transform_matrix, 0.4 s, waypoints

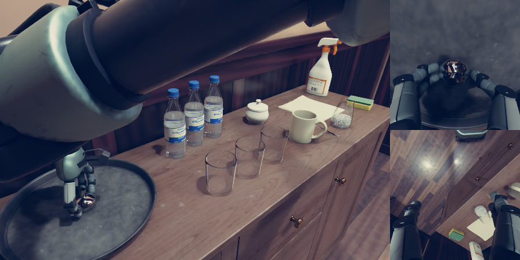R 656 -236 245, 0 0 -100, 0 100 0, 126, tips 0 -75 146, 12 74 147, -12 74 147. L 328 687 21, 1 0 -100, -98 -20 -1, 59, tips 0 38 145, 12 -38 147, -12 -38 147. Camera -102 368 461, 87 10 -48, 11 -99 0
right matrix: -1.000 0.000 -0.002 0.656 0.000 1.000 -0.001 -0.236 0.002 -0.001 -1.000 0.245; gripper: 0.126; thumb: 0.000 -0.075 0.146; index: 0.012 0.074 0.147; middle: -0.012 0.074 0.147
left matrix: 0.202 -0.979 0.007 0.328 -0.979 -0.202 -0.001 0.687 0.003 -0.006 -1.000 0.021; gripper: 0.059; thumb: 0.000 0.038 0.145; index: 0.012 -0.038 0.147; middle: -0.012 -0.038 0.147

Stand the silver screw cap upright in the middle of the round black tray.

right matrix: -1.000 0.000 -0.001 0.656 0.000 1.000 0.000 -0.236 0.001 0.000 -1.000 0.245
left matrix: 0.056 -0.998 0.000 0.329 -0.997 -0.056 -0.056 0.685 0.056 0.003 -0.998 0.044; gripper: 0.076; thumb: 0.000 0.048 0.145; index: 0.012 -0.046 0.147; middle: -0.012 -0.047 0.147
